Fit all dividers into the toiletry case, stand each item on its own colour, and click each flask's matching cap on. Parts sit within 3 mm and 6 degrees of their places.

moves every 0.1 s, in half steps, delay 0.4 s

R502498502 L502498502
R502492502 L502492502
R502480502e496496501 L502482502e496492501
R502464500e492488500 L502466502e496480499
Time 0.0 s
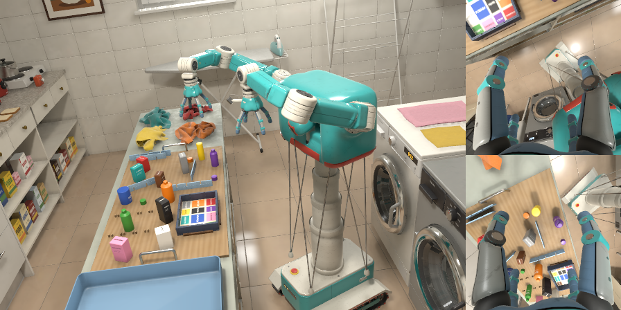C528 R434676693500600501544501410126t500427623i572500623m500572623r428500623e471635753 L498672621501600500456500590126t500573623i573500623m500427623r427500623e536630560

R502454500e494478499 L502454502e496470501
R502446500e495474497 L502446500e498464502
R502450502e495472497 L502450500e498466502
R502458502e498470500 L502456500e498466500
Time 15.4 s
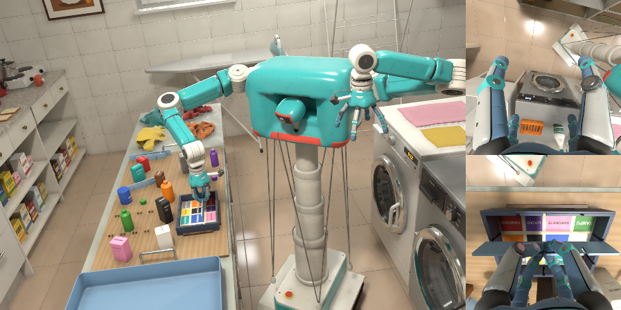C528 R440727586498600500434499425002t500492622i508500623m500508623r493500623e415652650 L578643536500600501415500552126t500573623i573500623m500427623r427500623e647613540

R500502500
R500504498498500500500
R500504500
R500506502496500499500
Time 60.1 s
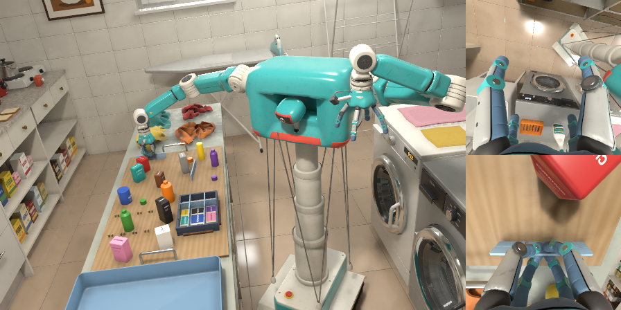C528 R363738713501600500426501567002t500493622i508500622m500508622r492500622e430660727 L578644536500600501415499552126t500573623i573500623m500427623r427500623e643623535

hold
R502482500
R502456500
R505428493
R512408481
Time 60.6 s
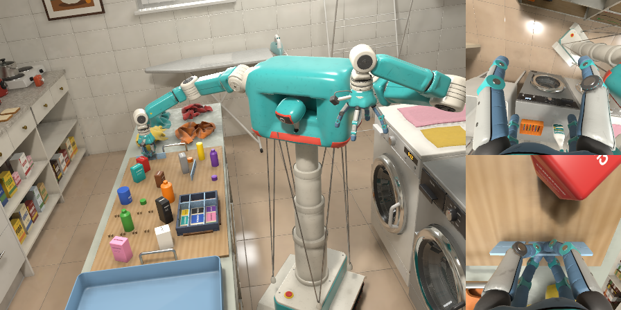C528 R363738713501600500426501567002t500493622i508500622m500508622r492500622e430661727 L578644536500600501415499552126t500573623i573500623m500427623r427500623e643623535

R522408462
R533420444e508448517
R540440430
R545456418
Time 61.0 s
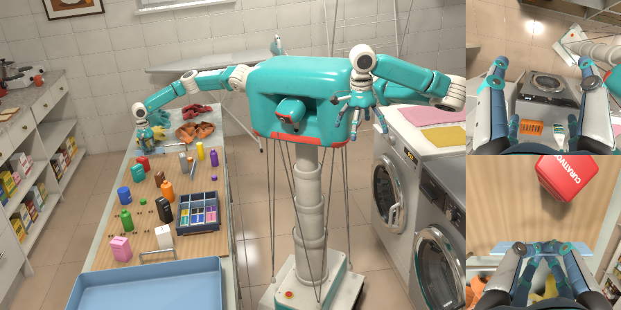C528 R365724711500600500425500567002t500493622i508500622m500508622r492500622e431650731 L578644536500600501415500552126t500573623i573500623m500427623r427500623e643623535

R548472413
R550486411498500500500
R551494409
R551496409t500526479m499465465
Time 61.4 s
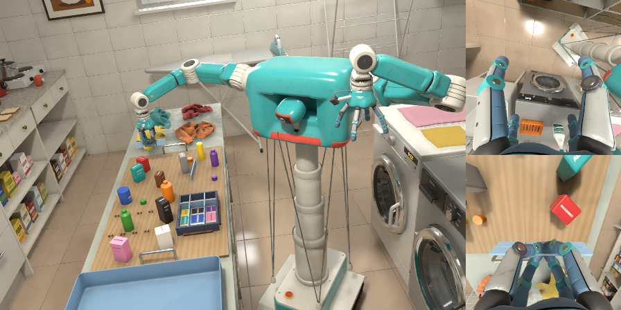C528 R373711696500600500425500567002t500493622i508500622m500508622r492500622e433641734 L578644536500600501415500552126t500573623i573500623m500427623r427500623e643623535

R551498407
R550498405
R550498411
R546496420e475498461
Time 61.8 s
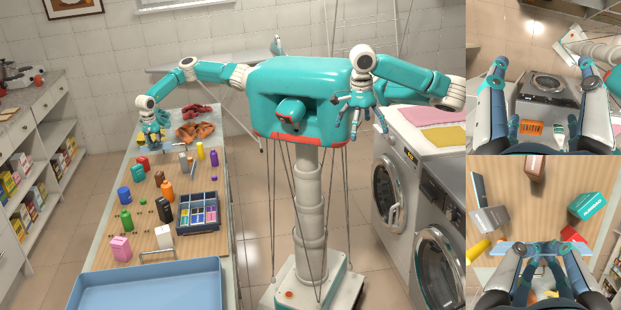C528 R384709676500600500425500567002t500493622i508500622m500508622r492500622e429637730 L578644536500600501415500552126t500573623i573500623m500427623r427500623e643623535

R544496423e477538468
R547500418e473568461
R549498409e472578447
R550496405e473576436
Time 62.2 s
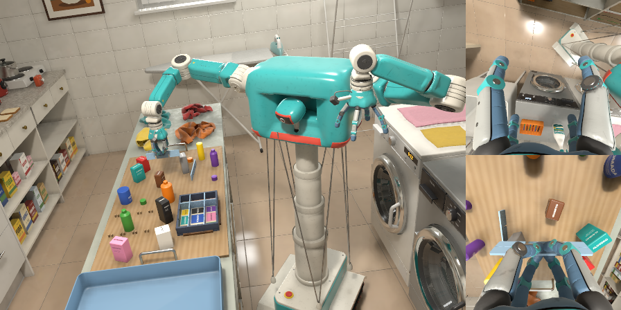C528 R395709656499600500426500567002t500493622i508500622m500508622r492500622e423633719 L578644535500600501415499552126t500573623i573500623m500427623r427500623e643623535

R552496404e478574427
R553496406e482566420
R553498408e488562408
R551496409498500500500
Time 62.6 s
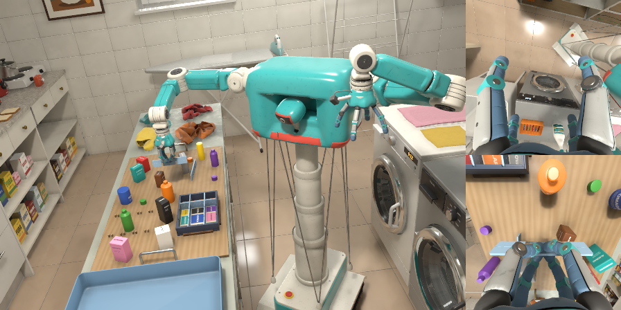C528 R405709637499600500426500567002t500493622i508500622m500508622r492500622e417649709 L578644536500600501415500552126t500573623i573500623m500427623r427500623e643623535

R553498408
R552502411
R550508413
R546516420
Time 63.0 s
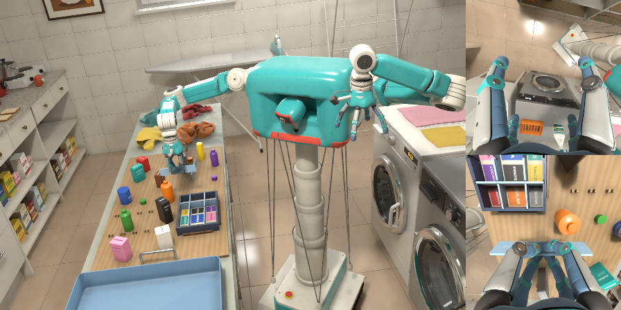C528 R416709617499600499426500567002t500493622i508500622m500508622r492500622e414662689 L578644536500600501415500552126t500573623i573500623m500427623r427500623e643622535

R540522432
R531526448
R524530460498500502500
R518538471
